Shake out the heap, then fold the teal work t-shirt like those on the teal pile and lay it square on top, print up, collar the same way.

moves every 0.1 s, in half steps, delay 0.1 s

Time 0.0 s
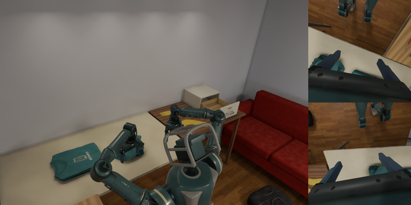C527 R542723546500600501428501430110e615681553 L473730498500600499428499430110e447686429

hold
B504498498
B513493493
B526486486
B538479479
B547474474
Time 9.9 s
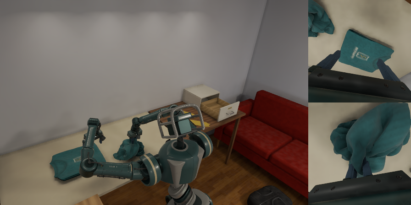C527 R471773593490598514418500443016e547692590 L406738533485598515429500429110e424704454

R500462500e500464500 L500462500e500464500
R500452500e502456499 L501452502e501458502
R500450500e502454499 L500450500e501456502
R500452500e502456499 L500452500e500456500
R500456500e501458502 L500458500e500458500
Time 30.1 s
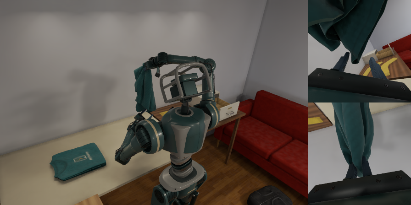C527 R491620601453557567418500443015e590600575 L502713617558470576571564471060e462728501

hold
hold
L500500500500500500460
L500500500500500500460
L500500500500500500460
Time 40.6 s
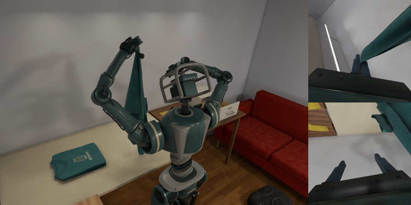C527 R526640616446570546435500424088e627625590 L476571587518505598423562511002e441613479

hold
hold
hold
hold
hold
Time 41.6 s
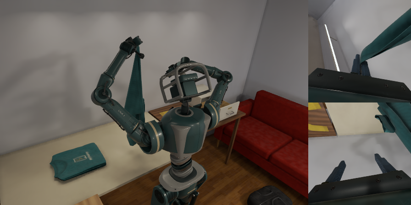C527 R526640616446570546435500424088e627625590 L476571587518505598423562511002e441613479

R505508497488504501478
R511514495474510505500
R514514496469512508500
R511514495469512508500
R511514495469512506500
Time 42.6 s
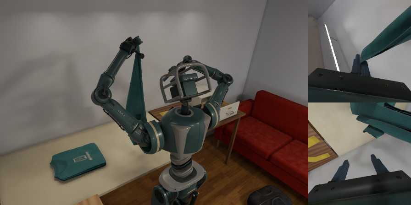C527 R531646613444581519425460448066e630631592 L476571587518505598423562511002e441613479

R511510493469512508500
R511510493469512508500
R511510495469512506500
R511510495469512506500
R511510495469512506500
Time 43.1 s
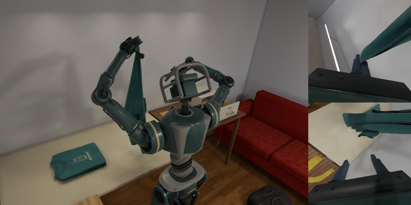C527 R534649612439580502423443471066e634635592 L476571587518505598423562511002e441613479

R511510495471512506500
R509510495471512506500
R509510495469512508500
R509508495469512508500
R511508495469512506500
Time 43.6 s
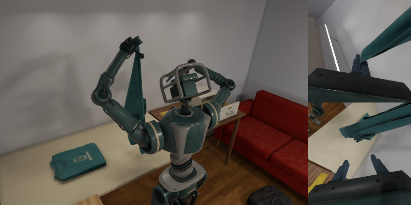C527 R536652610434574488426433497066e637641592 L476571587518505598423562511002e441613479

R511508495469512506500
R509508495469512508500
R509508495469512508500
R510508497469512506500
R510506497469512506500
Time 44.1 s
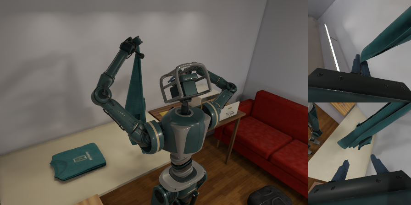C527 R539654609427564476431432525066e641648591 L476571587518505598423562511002e441613479

R510506497471512508500
R511508495471512508500
R512508497469512506500
R510506497469512506500
R510506499469512508500
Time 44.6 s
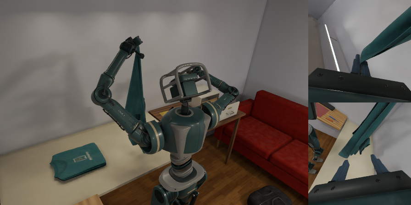C527 R542656608420551469440439552066e646654589 L476571587518505598423562511002e441613479

R510508497469512508500
R510508497469512506500
R510506499469512506500
R510506499469512508500
R510508499469512508500
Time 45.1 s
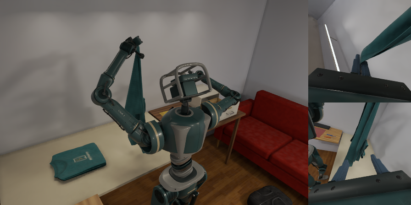C527 R544658608413536466451453574066e650661585 L476571587518505598423562511002e441613479

R510506499471512508500
R511506501471512506500
R510508499469512506500
R510506499469512508500
R511506501469512508500
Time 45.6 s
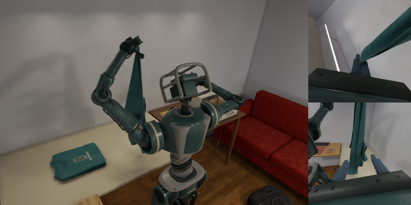C527 R547659608407520468463473589066e654667580 L476571587518505598423562511002e441613479

R511508501469512506500
R511508501469512506500e512534476
R511506501469512508500e512532476
R511504501471510508500e511524478
R506506500482506503500e510514483
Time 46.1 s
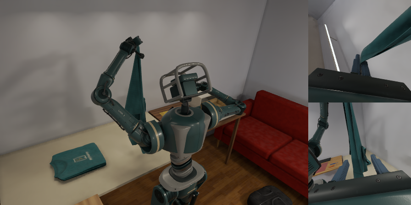C527 R550661608403506475474497597066e658674574 L476571587518505598423562511002e441613479

R502502501
R500498500500500500500
R500502500
hold
hold
hold
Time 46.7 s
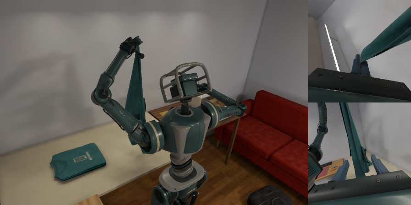C527 R550661608403505476476500597066e658675573 L476571587518505598423562511002e441613479

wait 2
R486534502499500504484
R474566503498500509500
R466584505497500511500e491474521
R466584505496498509500e484464531
R466584505498498509500e474468542
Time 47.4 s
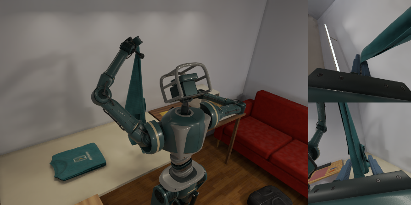C527 R544677609403498474474501597050e656671577 L476571587518505598423562511002e441613479

R468582504499500511500e467474546
R468584504498500509500e460486552 Le500500500
R468584504498500509500
R464590504499500511500
R464590504499500511500
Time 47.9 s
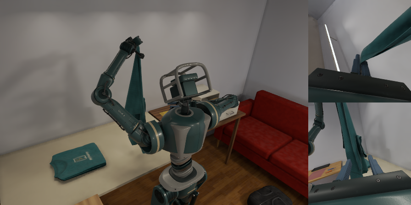C527 R535699609404488473473500596050e645668591 L476571587518505598423562511002e441613478

R468582504498500509500
R468584503496498509500
R468582503496498509500
R468582504498500509500
R468582504498500509500
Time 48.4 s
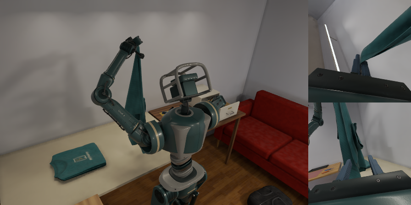C527 R527721610406479473472500596050e627679603 L476571587518505598423562511002e441613479

R469576502498498509500
R481550499
R494518500
R500500500500502500500
hold
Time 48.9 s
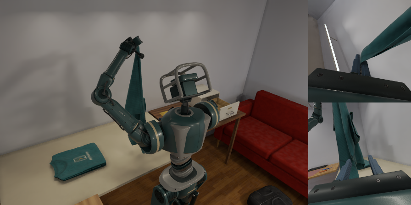C527 R523731610407475472471500596050e618688604 L476571587518505598423562511002e441613479

hold
hold
hold
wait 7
R480500480499502504505
R462500460498502507500e480514503
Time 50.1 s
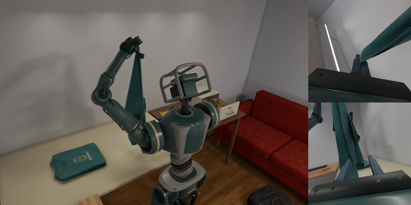C527 R523731610407475473472500596051e617688604 L476571587518505598423562511002e441613479

R454500450496504509500
R454500450496504509500
R454502450496504509500
R454500452498504509500e480540489
R458494466
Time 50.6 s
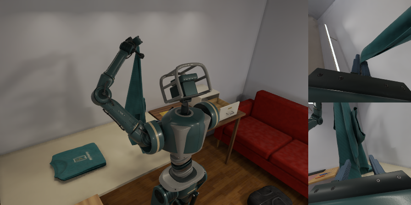C527 R510731597409466476475500597055e611696603 L476571587518505598423562511002e441613479

R460488482
R460484490e487514497
R460484490498500501500e492522492
R462484490e491524490
R460484490e488520493
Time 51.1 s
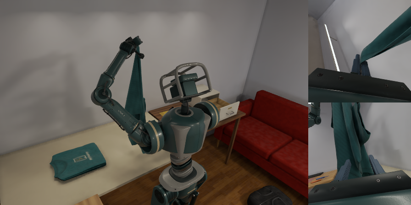C527 R499728592409464477476500597055e608701602 L476571587518505598423562511002e441613479

R460484490e486520493
R464486489e485520492
R478490496e492512494
hold
R500500500
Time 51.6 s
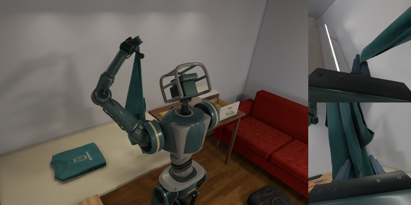C527 R491724590409464477476500597055e605705600 L476571587518505598423562511002e441613479

hold
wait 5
R500500500500500500460
R500500500500500500460
R500500500500500500460
R500500500500500500460
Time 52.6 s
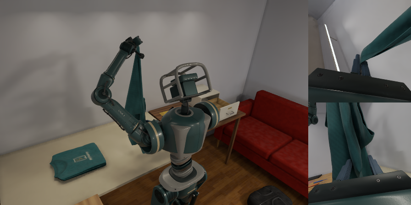C527 R491724590409464478476500597040e605705600 L476571587518505598423562511002e441613479

R500500500500500500465
hold
hold
hold
hold
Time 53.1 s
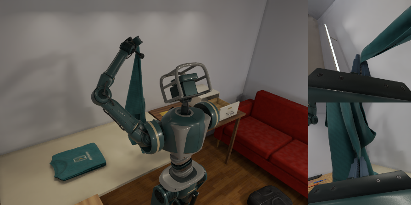C527 R491724590409464478476500597004e605705600 L476571587518505598423562511002e441613479

hold
hold
hold
hold
hold
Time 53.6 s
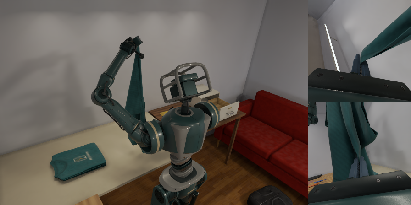C527 R491724590409464478476500597004e605705600 L476571587518505598423562511002e441613479

hold
hold
R514480515511506495500e532492497 L485504492496498501500
R530458527520514490500e564482493 L471510485494496502500
R538448533526518489500e576476490 L466512480494496502500
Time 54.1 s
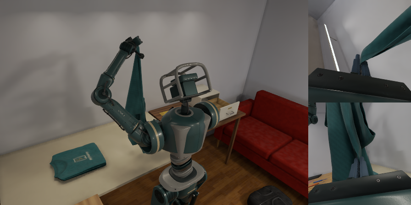C527 R493722593408467479479496598004e612703600 L474572586517507598422562509002e440614477

R535448532526518489500e569478486 L466514480492494502500
R537448536526518489500e564478483 L462514483492494502500
R537448536525518491500e559476482 L464512483492494502500
R537450536527518491500e555478481 L466512482492496502500
R536448534526518489500e551474482 L466514482492496502500
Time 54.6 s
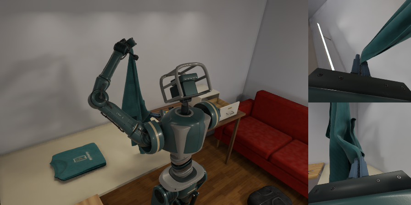C527 R503708602403481489494474596004e629697595 L464575582512513598421561502002e438617473

R536448534524518489500e547472483 L464514483492494500500
R536448534524518489500e543470482 L464512483492494502500
R537448536526518489500e541470483 L464512481492494502500
R537448536526518489500e537466484 L464512481494494502500
R537448536526518489500e535464484 L464514481494494502500
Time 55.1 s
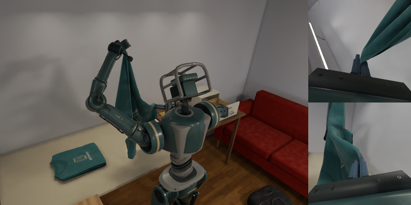C527 R512694611400492502506452588004e640689591 L455579577507520598420560494002e436619469

R537448536524518489500e533460485 L466512482492494502500
R539448537524518489500e531454485 L466512482492496500500
R537448536525516491500e529452486 L466512482492496502500
R523460523519510493500e517456493 L476512488494496502500
R509474512509506494500e504464501 L488508495
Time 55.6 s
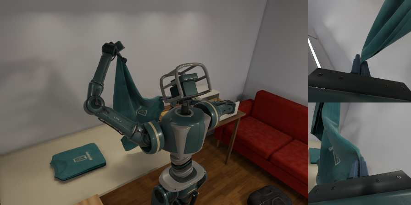C527 R522681621401500517513433573004e647677588 L446582572503526597420558487002e435621466

R504482507505504495500e502474501 L493508498498498501500
R504484507505502495500e504476501 L493508498498498501500
R503482505504502493500e502474501 L493508498498498501500
R506482507504502493500e504474501 L493508498498498501500
R506482507503502495500e503474497 L493508498498498501500e499500498
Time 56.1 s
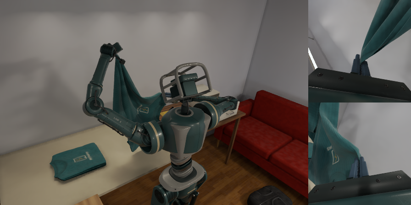C527 R523676623402504520511429570004e648670588 L444584571501527596420558485002e434622465

R506482507503502495500 L495506497
R506480507505502495500 L495506497498500501500
R506478507504502493500 L493508496496498501500
R507474511506504490500 L491510496
R509470512506504490500 L489512497498498501500
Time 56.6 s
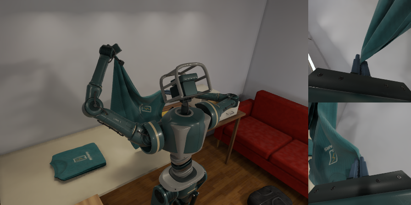C527 R524671624403509521508426567004e649664587 L442587571500529596420557482002e434622464

R509470512506504490500 L488512495497498503500
R509472512506504492500 L488512495
R510462514510506489500 L486516495496496501500
R516442521514508482500 L480524493494494502500
R521424525517508477500 L472530489492494502500
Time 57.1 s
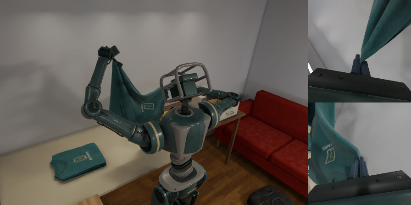C527 R527662628405517526503421561004e649662587 L439590569497532595419555479002e432624462

R524418527517508477500 L468534488492494502500
R522416527519510476500e481464513 L468536488493494504500
R522418529519510476500e480454512 L470534489493494504500
R524416529518510474500e476452513 L470534487490494503500
R526418528518510474500e473454514 L470534487490494503500
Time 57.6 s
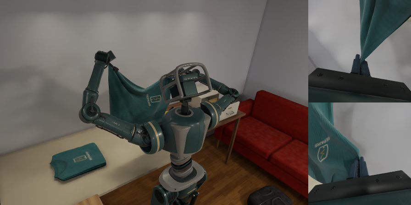C527 R533641636413532538489413549004e644652590 L431599566491538592419552471002e431628459

R524418529518510474500e470450512 L468534488493494504500
R524418529519508476500e467446509 L470534489493494504500
R524416529519508476500e464442505 L470534487492494502500
R525416531519510476500 L470534487492494502500
R521430525517510479500 L475528490493494504500
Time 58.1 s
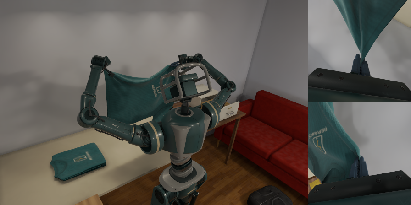C527 R540619644425543551473411536004e635638592 L423608563485544589420547463002e429632456

R512462513 L486516493
R503488503503502497500 L498504499
hold
R500500500
hold
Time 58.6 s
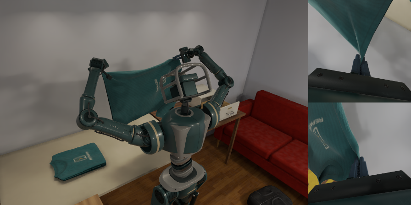C527 R542612647430545556467411532004e633635592 L420611562483546587420545461002e429633455

hold
hold
hold
hold
hold
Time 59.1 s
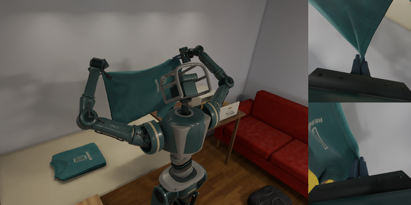C527 R542612647430545556467411532004e633635592 L420611562483546587420545461002e429633455

hold
hold
hold
hold
hold
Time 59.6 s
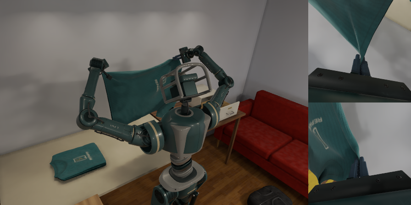C527 R542612647430545556467411532004e633635592 L420611562483546587420545461002e429633455

hold
hold
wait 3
B503498500
B513493500
B527486500
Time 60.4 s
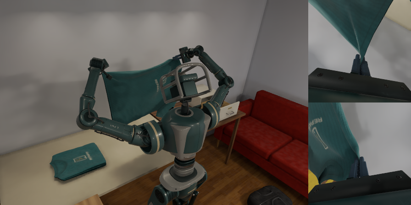C527 R542611648430545556467411531004e632635594 L420611563483545588420545461002e429633458

R501504510499500498500 B536482500
R499506513 B535482500
B525487500
hold
hold
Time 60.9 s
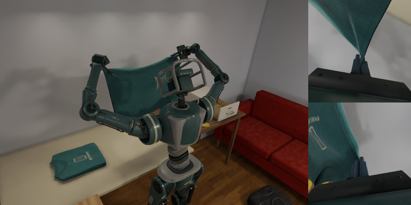C527 R539612666431546555467411532004e630635611 L418612582483546587420545460002e427633474

hold
hold
hold
hold
hold
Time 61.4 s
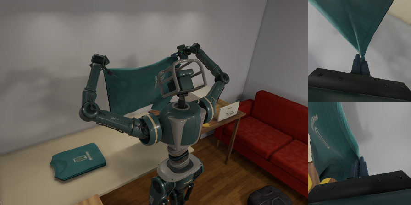C527 R539612664431546556467411532004e630635610 L418611580483546587420545461002e427633473

hold
hold
hold
hold
hold
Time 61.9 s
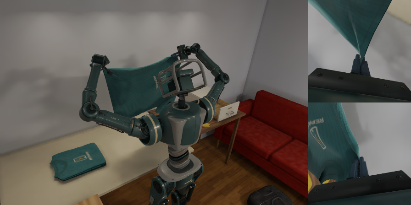C527 R539612664431546556467411532004e630635610 L418611580483546587420545461002e427633473

hold
hold
hold
hold
hold
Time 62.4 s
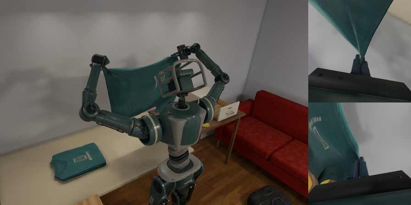C527 R539612664431546556467411532004e630635610 L418611580483546587420545461002e427633473

hold
hold
hold
hold
hold
